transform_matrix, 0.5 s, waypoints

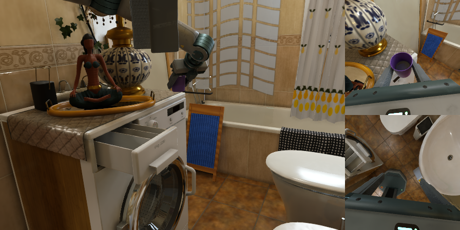R 483 -128 1101, 0 0 -100, 0 -100 0, 128. L 710 579 916, -12 80 -59, 99 15 0, 60. Camera 430 -424 1100, 23 93 -29, 97 -26 -4
right matrix: 1.000 0.000 -0.002 0.483 0.000 -1.000 -0.002 -0.128 -0.002 0.002 -1.000 1.101; gripper: 0.128
left matrix: -0.086 0.989 -0.118 0.710 0.585 0.145 0.798 0.579 0.807 0.000 -0.591 0.916; gripper: 0.060

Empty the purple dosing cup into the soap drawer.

right matrix: 1.000 0.000 -0.001 0.483 0.000 -1.000 -0.002 -0.128 -0.001 0.002 -1.000 1.101
left matrix: -0.086 0.989 -0.122 0.643 0.584 0.149 0.798 0.456 0.807 -0.003 -0.591 0.921; gripper: 0.042
